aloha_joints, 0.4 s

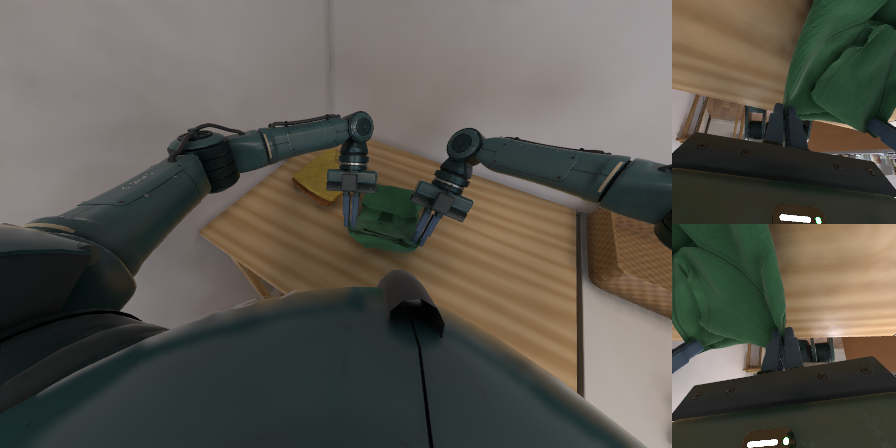R joints 84 25 -103 74 124 -90 52, 419 -94 853, -58 21 -79, -18 -97 -13, 4. L joints 73 16 -83 64 107 -105 49, 431 67 851, -61 -11 -79, 2 -99 13, 5. Torso joints 356. Base. Head 14 53. Camera 101 18 1276, 59 15 -79, 25 -97 0
[1.280, 0.282, -1.449, 1.112, 1.875, -1.833, 0.853, 0.05, 1.472, 0.444, -1.790, 1.295, 2.171, -1.563, 0.911, 0.04, 0.356, 0.000, 0.000, 0.000, 0.248, 0.919]

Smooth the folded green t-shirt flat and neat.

[1.242, 0.278, -1.461, 1.109, 1.850, -1.813, 0.837, 0.06, 1.447, 0.429, -1.832, 1.286, 2.174, -1.528, 0.887, 0.00, 0.355, 0.000, 0.000, 0.000, 0.248, 0.918]
